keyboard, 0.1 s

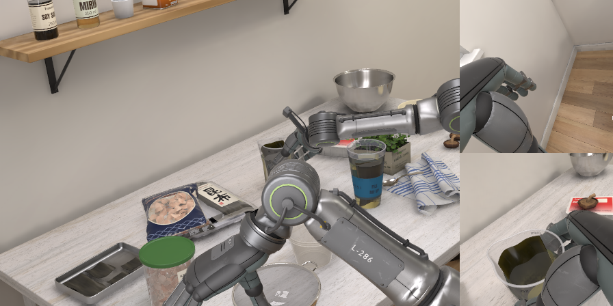R 48 842 1923, -66 70 27, 38 0 93, 77, tips 18 8 148, 25 101 149, 5 104 149, -15 100 145, -33 99 130. L -77 667 931, 0 100 0, 100 0 -2, 114, tips 18 13 147, 25 -124 148, 5 -124 149, -15 -125 145, -33 -123 122. Camera 935, -4 39 92, 99 10 0

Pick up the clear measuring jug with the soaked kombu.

R> r4 s1 x15
